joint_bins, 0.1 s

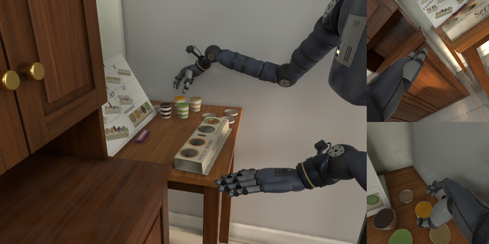R joints 21 35 2 83 20 -63 60, 632 -478 902, 39 28 -88, 59 -81 0, 68, tips 15 5 124, 23 88 125, 6 88 125, -10 40 66, -21 39 60. L joints -22 57 -43 137 -35 -56 77, 319 199 828, 31 -3 -95, -95 11 -31, 31, tips 55 -104 74, 27 -144 97, 4 -155 100, -18 -145 97, -40 -123 85. Torso joints 738. Base. Camera 394 803 1302, 16 -90 -40, -99 -17 -1

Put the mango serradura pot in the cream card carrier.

126 127 128 126 127 132 128 179 128 128 128 128 128 128 128 128 128 128 128 128 128 128 128 128 128 128 128 128 128 128 83 128 128 128 128 128 128 128 128 128 128 128 128 128 128 128 128 128 128 128
